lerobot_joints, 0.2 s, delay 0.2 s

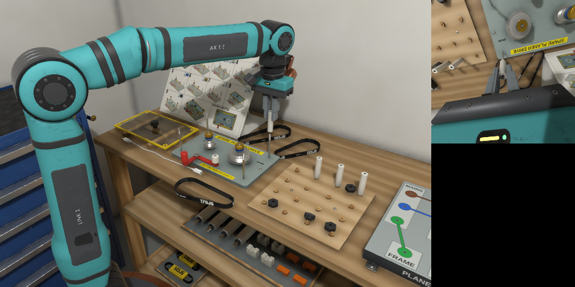R joints 30 -1 96 0 84 -18, 568 -297 163, 0 0 -100, 22 98 0, 15. Camera -297 -589 612, 75 42 -51, 46 -89 -5
{"j1.pos": 30.4, "j2.pos": -1.1, "j3.pos": 96.4, "j4.pos": 0.2, "j5.pos": 84.3, "j6.pos": -18.0, "grip.pos": 14}

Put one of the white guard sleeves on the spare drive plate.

{"j1.pos": 30.2, "j2.pos": -1.0, "j3.pos": 98.1, "j4.pos": -0.3, "j5.pos": 82.7, "j6.pos": -17.7, "grip.pos": 0}
